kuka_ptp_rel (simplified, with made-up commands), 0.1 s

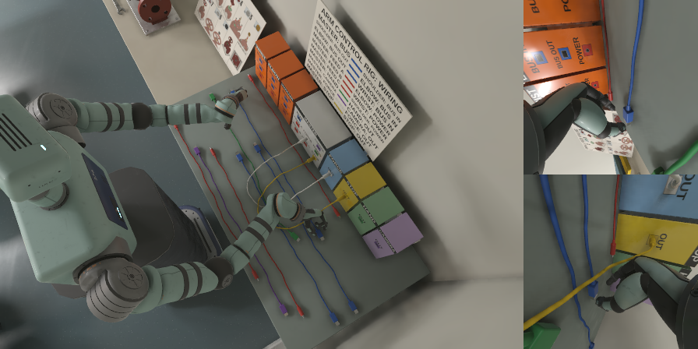R joints 35 15 -26 60 -8 -80 43, 584 -313 852, 1 -77 -64, 100 2 0, 15, tips 13 20 104, 13 59 105, 5 36 62. L joints 34 16 -25 62 -8 -80 42, 578 322 852, 0 77 -64, -100 1 0, 16, tips 13 -19 104, 13 -60 105, 5 -36 62. Torso joints 344. Base. Camera 304 -387 2058, 16 28 -95, 88 -48 1

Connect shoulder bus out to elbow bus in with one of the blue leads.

R: PTP_REL {A1 0.04, A2 -0.14, A3 -0.34, A4 -0.99, A5 -0.50, A6 0.72, A7 0.58}
R: GRIP(15.3)
L: PTP_REL {A1 0.22, A2 -0.13, A3 -0.37, A4 -1.35, A5 -0.55, A6 0.95, A7 0.61}
L: GRIP(15.3)
